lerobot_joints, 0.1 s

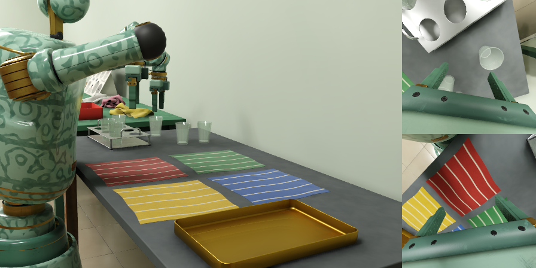R joints 121 2 -83 108 -107 111 -109, 343 62 218, 0 0 -100, 0 100 0, 110. L joints 81 93 -62 105 132 -118 37, 404 522 140, -2 0 -100, 26 97 -1, 88. Torso joints 217. Base. Camera 466 -1333 400, 7 98 -20, 100 -6 3
{"right_j1.pos": 121.2, "right_j2.pos": 1.6, "right_j3.pos": -83.3, "right_j4.pos": 107.8, "right_j5.pos": -107.4, "right_j6.pos": 111.3, "right_j7.pos": -108.8, "right_grip.pos": 100, "left_j1.pos": 81.4, "left_j2.pos": 92.8, "left_j3.pos": -62.3, "left_j4.pos": 104.7, "left_j5.pos": 132.4, "left_j6.pos": -117.8, "left_j7.pos": 37.2, "left_grip.pos": 80, "t1.pos": 216.6, "forward.pos": 0.0, "left.pos": 0.0, "turn_left.pos": 0.0}

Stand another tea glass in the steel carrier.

{"right_j1.pos": 121.2, "right_j2.pos": 1.6, "right_j3.pos": -83.3, "right_j4.pos": 107.8, "right_j5.pos": -107.4, "right_j6.pos": 111.3, "right_j7.pos": -108.8, "right_grip.pos": 100, "left_j1.pos": 82.2, "left_j2.pos": 83.2, "left_j3.pos": -59.9, "left_j4.pos": 97.8, "left_j5.pos": 131.8, "left_j6.pos": -123.6, "left_j7.pos": 42.1, "left_grip.pos": 80, "t1.pos": 216.6, "forward.pos": 0.0, "left.pos": 0.0, "turn_left.pos": 0.0}
